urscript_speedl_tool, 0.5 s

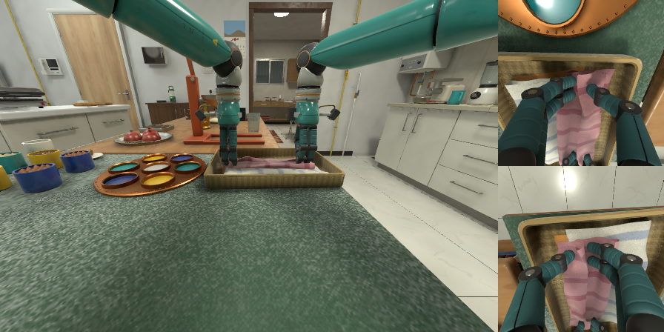R 147 155 448, 0 100 -3, 0 -3 -100, 17, tips 0 -18 145, 12 17 147, -12 16 147. L -50 155 440, 0 100 -1, 1 1 100, 14, tips 0 16 146, 12 -14 147, -12 -15 147. Base. Head 0 22. Camera 181, 0 38 93, 100 0 0

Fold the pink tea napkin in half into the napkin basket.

speedl(in_tool([0.000, 0.000, 0.000, 0.00, 0.00, 0.00]), a=5) # right
rq_move(255) # right
set_thumb([0.000, 0.019, 0.000]) # right
set_index([0.000, -0.018, 0.000]) # right
set_middle([0.000, -0.019, 0.000]) # right
speedl(in_tool([0.000, 0.001, 0.001, 0.00, 0.00, 0.00]), a=5) # left
rq_move(255) # left
set_thumb([0.000, -0.021, 0.002]) # left
set_index([0.000, 0.019, 0.000]) # left
set_middle([0.000, 0.022, 0.001]) # left
set_base([0.000, 0.000, 0.000])
set_head([0.00, 0.00])
